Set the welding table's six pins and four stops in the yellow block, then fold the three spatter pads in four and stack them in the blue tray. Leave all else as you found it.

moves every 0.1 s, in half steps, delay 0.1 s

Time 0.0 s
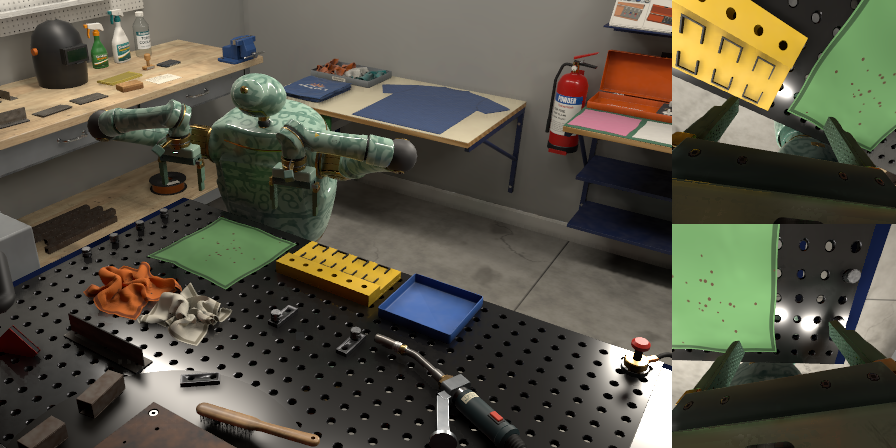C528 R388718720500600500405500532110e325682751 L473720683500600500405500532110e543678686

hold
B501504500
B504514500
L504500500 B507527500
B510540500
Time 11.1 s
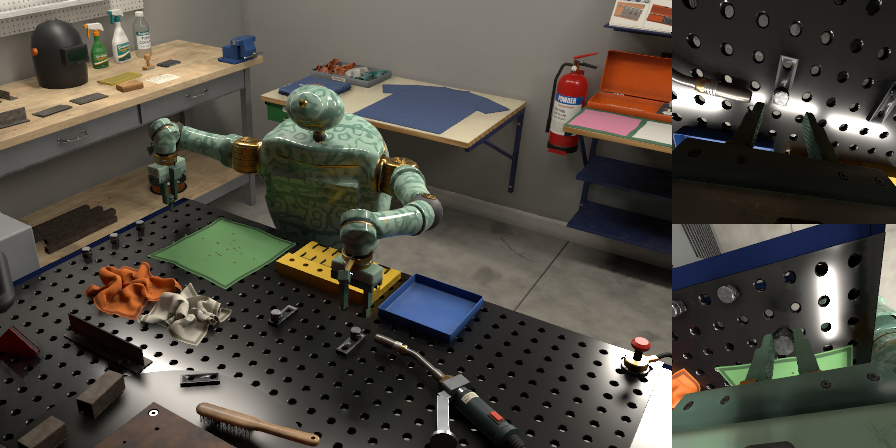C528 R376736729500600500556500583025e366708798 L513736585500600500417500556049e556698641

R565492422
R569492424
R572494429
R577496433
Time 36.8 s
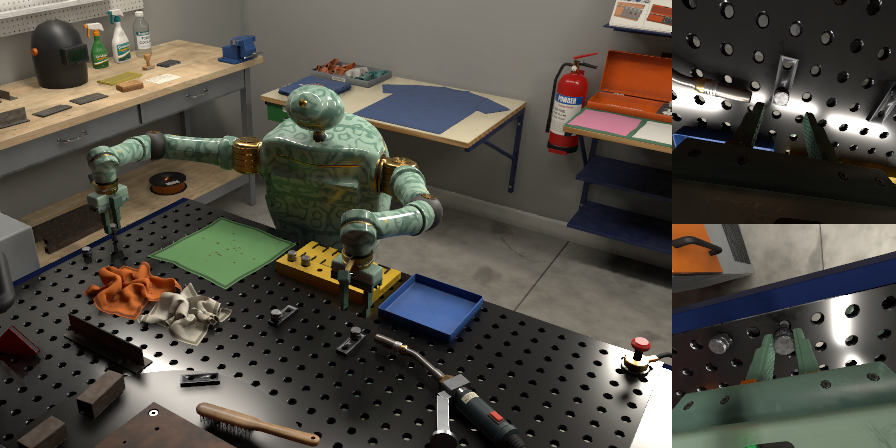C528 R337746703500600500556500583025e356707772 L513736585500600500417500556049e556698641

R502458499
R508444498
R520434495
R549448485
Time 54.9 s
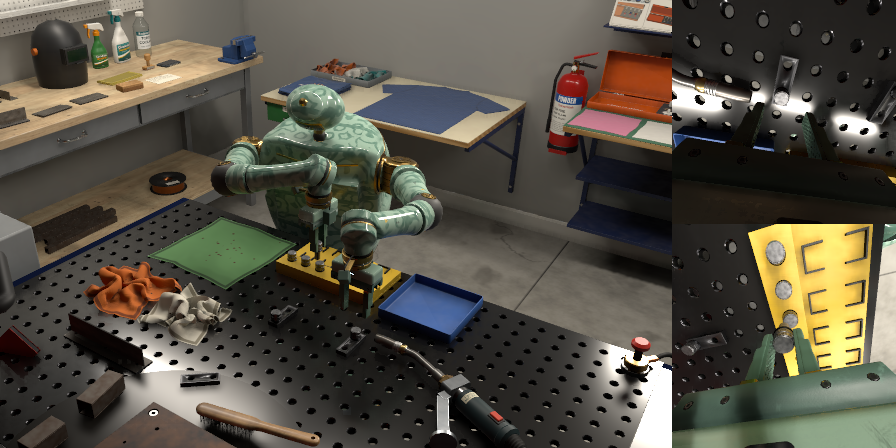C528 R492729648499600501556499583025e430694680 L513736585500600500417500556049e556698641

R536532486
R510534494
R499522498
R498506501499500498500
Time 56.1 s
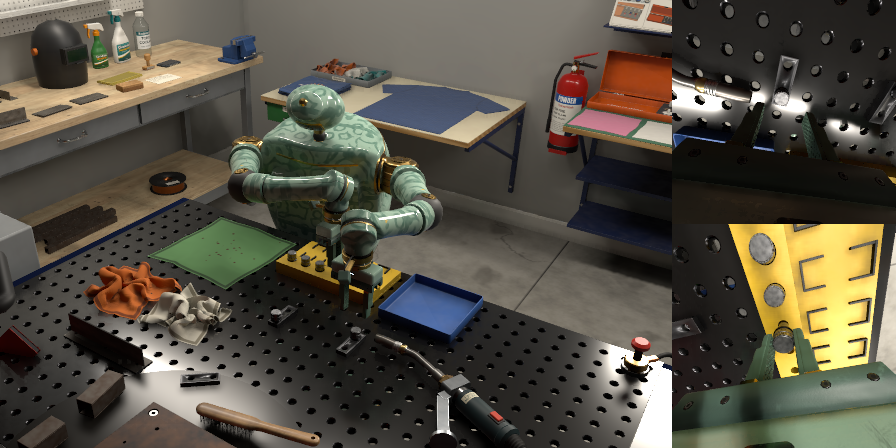C528 R501738645500600500556500583025e439699680 L513736585500600500417500556049e556698641

R499504503
R499504503
R500504500
R501506502
R501508502
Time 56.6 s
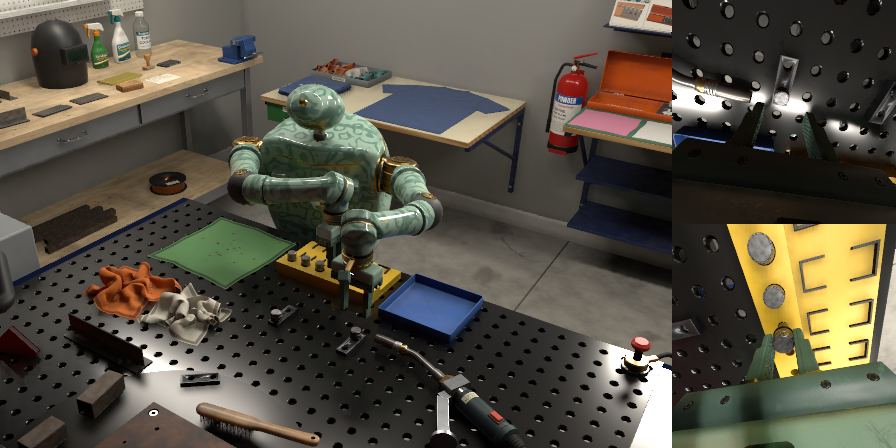C528 R501739645500600500556500583025e439700680 L513736585500600500417500556049e556698641

R500498500
hold
hold
hold
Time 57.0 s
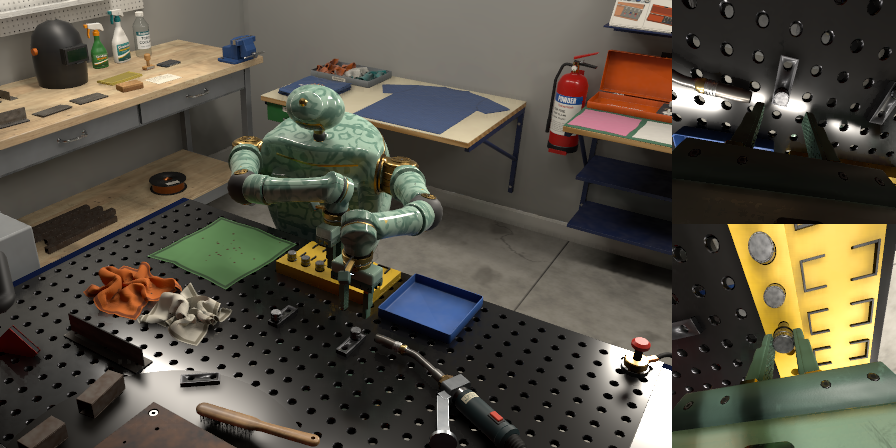C528 R501739645500600500556500583025e439699680 L513737585500600500417500556049e556698641

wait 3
R499498503
hold
R499500503
R499502503
R499502503
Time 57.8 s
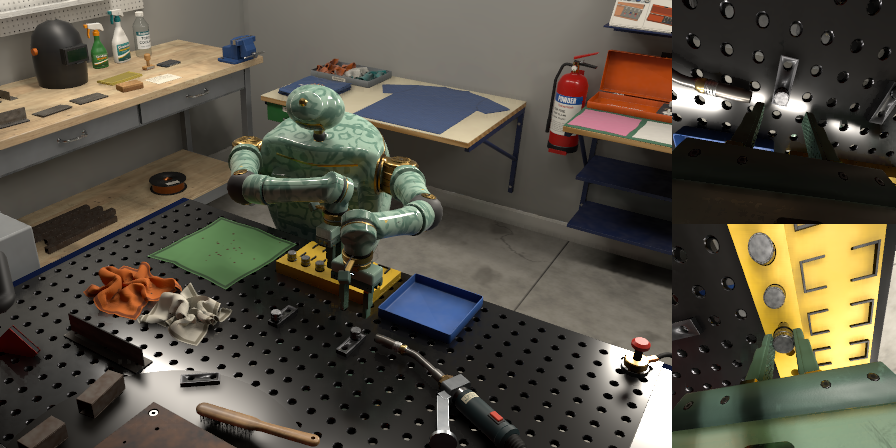C528 R501739645500600500556500583025e439700679 L513736585500600500417500556049e556698641

R501502502
R501504502
R501504502
R499504503
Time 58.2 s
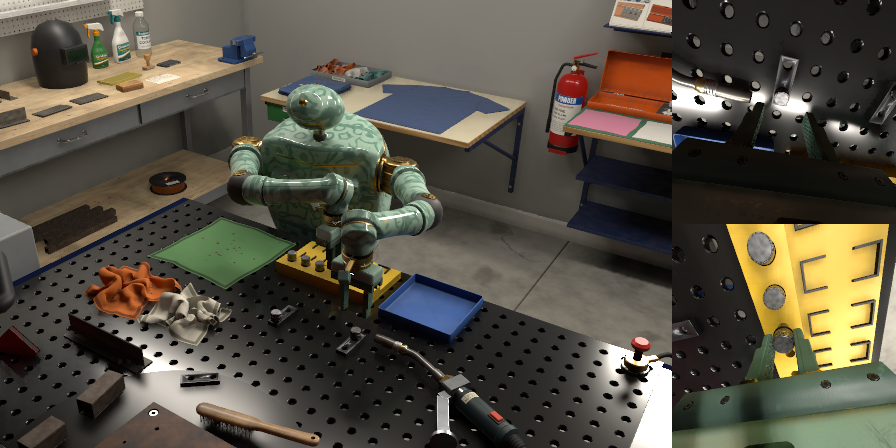C528 R501740645500600500556500583025e438700679 L513736585500600500417500556049e556698641

R499506503
R501506502
R501506502
R501508502
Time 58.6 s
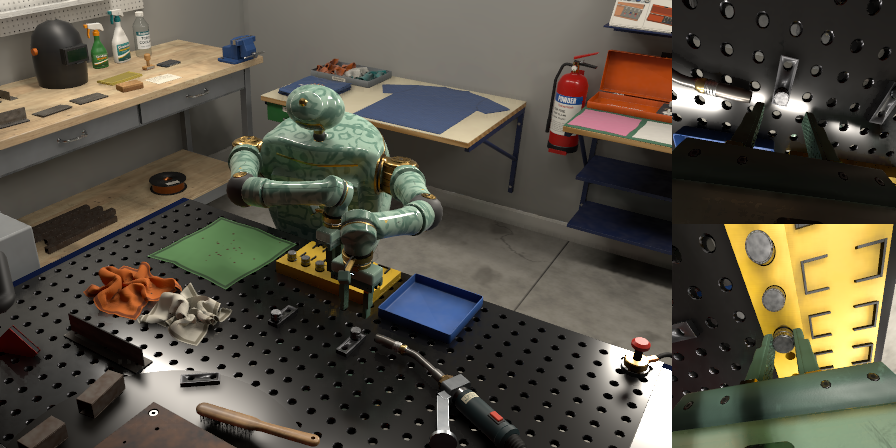C528 R501742645500600500556500583025e438701679 L513736585500600500417500556049e556698641

R499508503
R499506503
R501506502
R501508502
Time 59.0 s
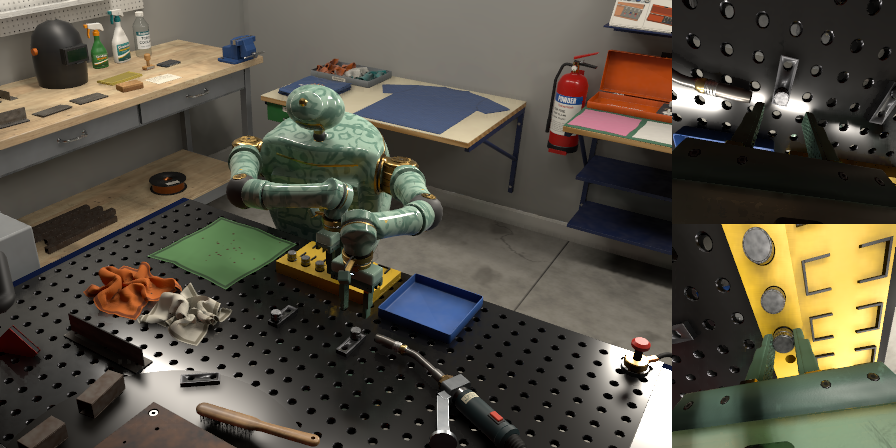C528 R501744645500600500556500583025e438703679 L513736585500600500417500556049e556698641

R499506503
R499504503
R501504502
R501504502
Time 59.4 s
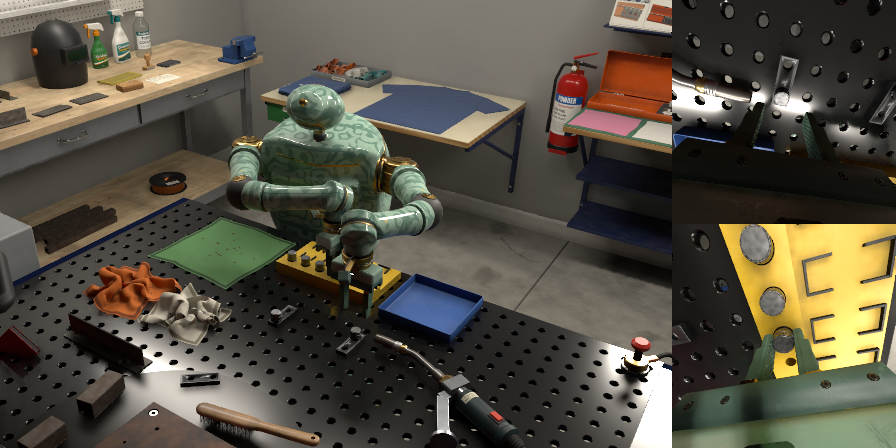C528 R501745645500600500556500583025e438704679 L513736585500600500417500556049e556698641

R499502503
R499502503
hold
hold
R501498502
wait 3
R499498503500500500517
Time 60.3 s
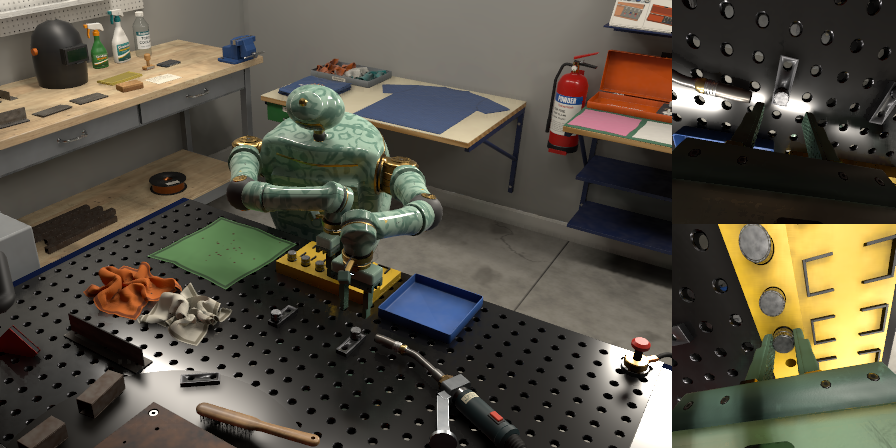C528 R501746645500600500556500583025e438704679 L513736585500600500417500556049e556698641

hold
hold
R500500500
R500498500
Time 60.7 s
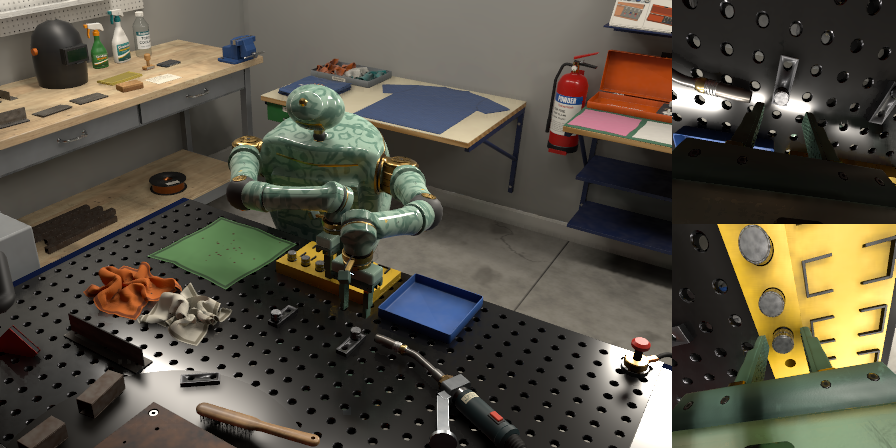C528 R501746645500600500556500583042e438704679 L513736585500600500417500556049e556698641

R501486502
R499468503
R495448503
R486432508500498500500
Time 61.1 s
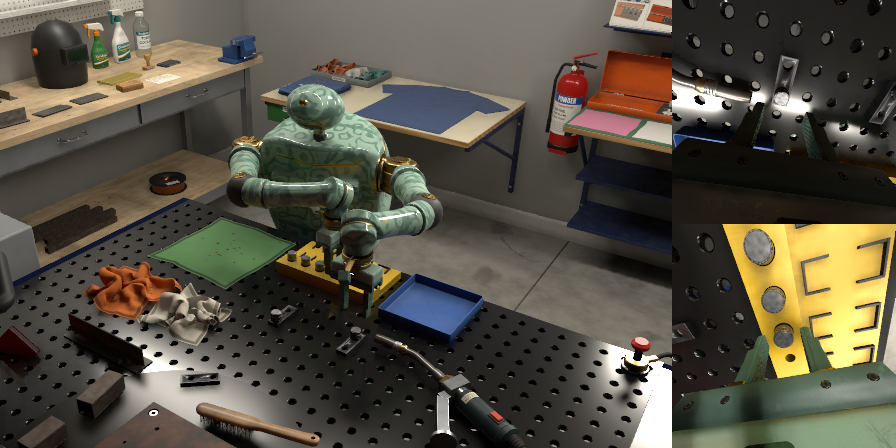C528 R500742645500600500556500583042e438702679 L513736585500600500417500556049e556698641

R461442521500486500500
R434464534500474500500
R415480541500470500500e406494507
R408486545502468499500e400500513
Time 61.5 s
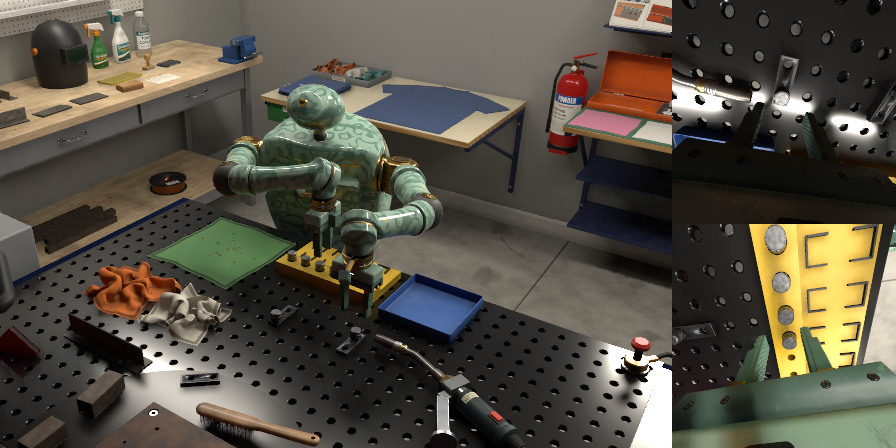C528 R490731650500600499545501589042e429694680 L513736585500600500417500556049e556698641

R408488548503468501500e400500520
R408490548501468502500
R407490546501468502500
R408490548503468501500
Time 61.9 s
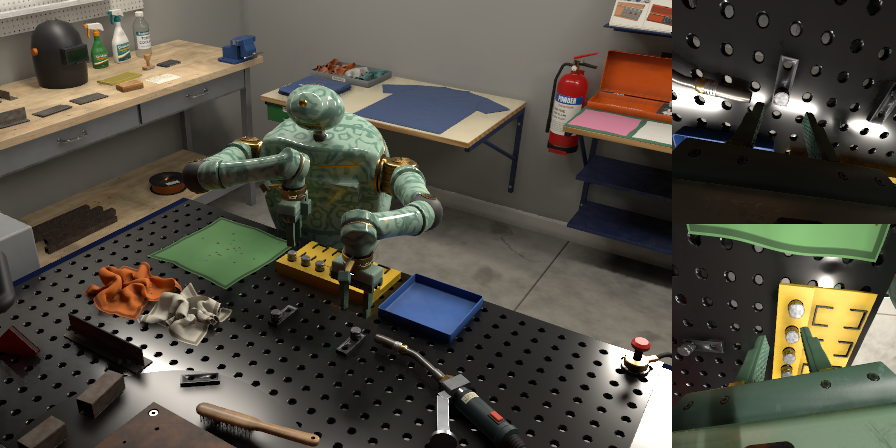C528 R471729660500600499523501597042e408694684 L513737585500600500417500556049e556698641

R408490548503468501500
R408490548501466502500
R408490548501468502500e419498560
R408490545503468501500
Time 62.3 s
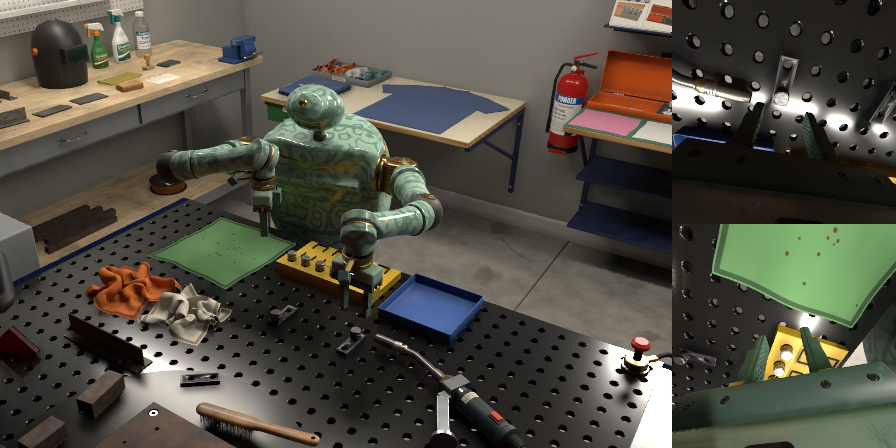C528 R451727669501600499499501600042e388692695 L513736585500600500417500556049e556698641

R407492546504468502500
R408492548502468503500
R408490548501468502500
R407490546503468501500
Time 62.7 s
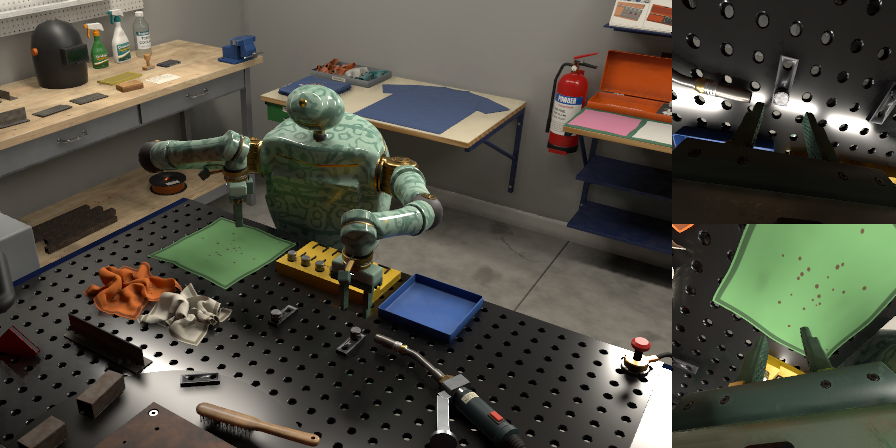C528 R431725679500600499476501597042e372691711 L513736585500600500417500556049e556698641

R407490546503468501500
R409490547501468502500
R414490544501470502500
R423492539501472502500
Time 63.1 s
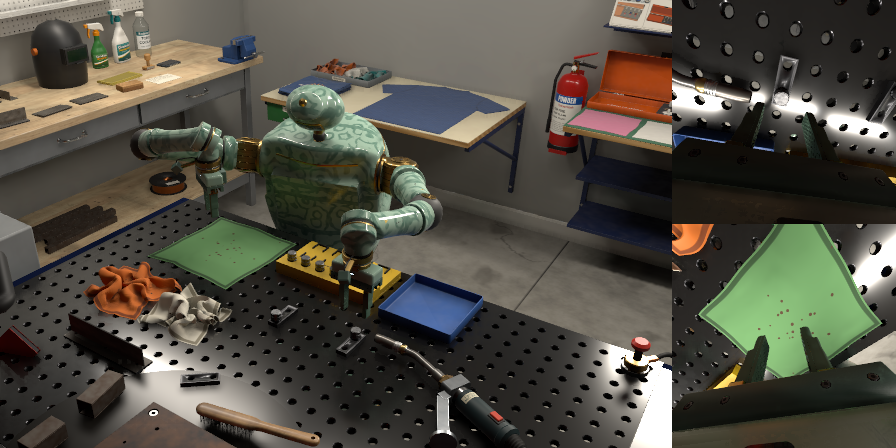C528 R412723688501600499454501589042e361690732 L513736585500600500417500556049e556698641

R440494531501478502500
R456496524501484502500
R475496513
hold
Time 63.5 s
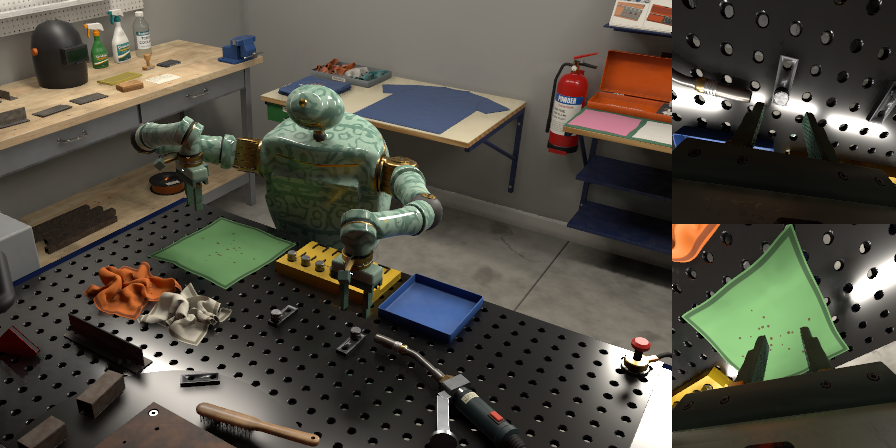C528 R400722694501600500441501581042e357691747 L513736585500600500417500556049e556698641

hold
hold
L501506502500500500490
L503516501
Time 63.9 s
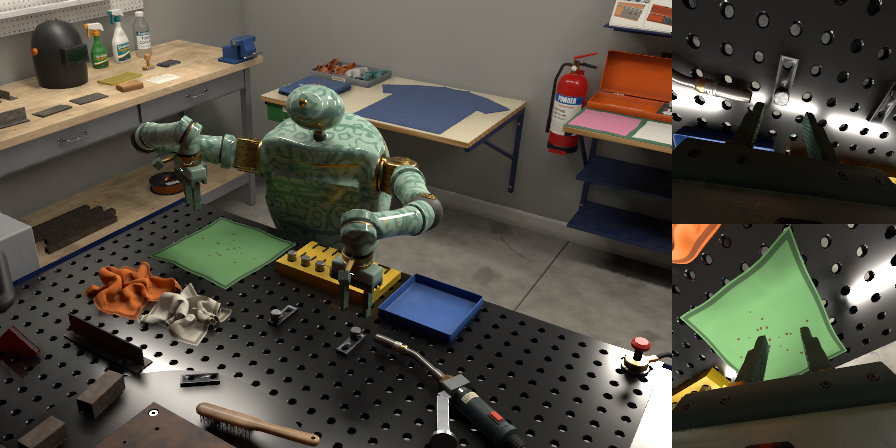C528 R400721694500600500441500581042e357691748 L513736585500600500417500556047e556698641

L503528498499498498500
L503536498
L503536501
L503538501
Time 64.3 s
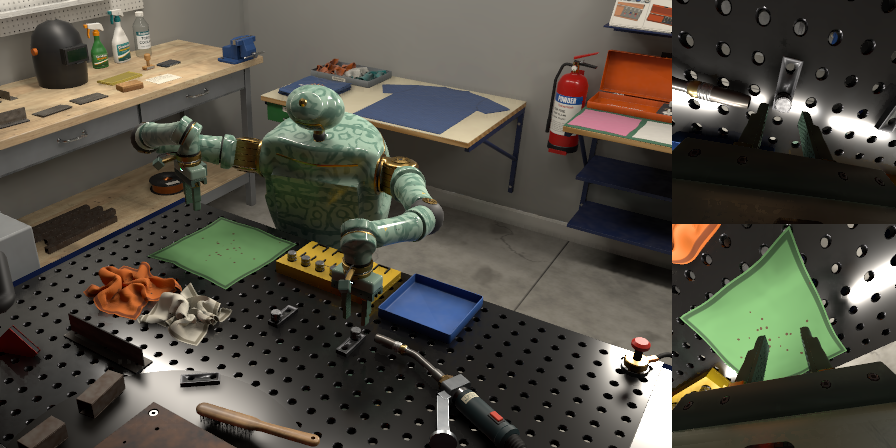C528 R400721694500600500441500581042e357691748 L514743585501600500417501556039e557701641

L502538499
L500536500
L500528500500500500500
L501522502
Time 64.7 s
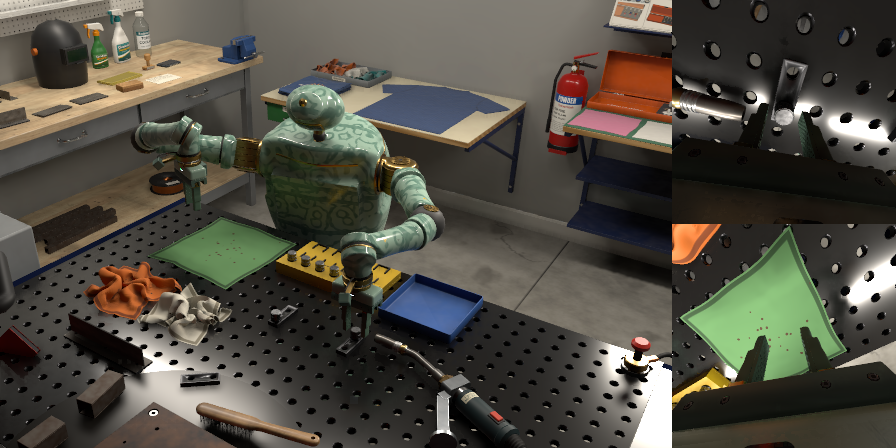C528 R400721694500600500441500581042e357691748 L514751585501600500417501556039e558706640

L501512502
hold
hold
L501498502500500500472
hold
